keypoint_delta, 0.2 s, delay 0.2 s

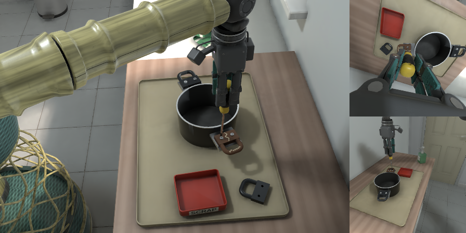R 82 596 623, 0 100 -1, -12 1 99, 27. Camera 836, -4 73 68, 100 5 0

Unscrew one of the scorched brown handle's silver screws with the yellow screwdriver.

R499500497468500519532500480
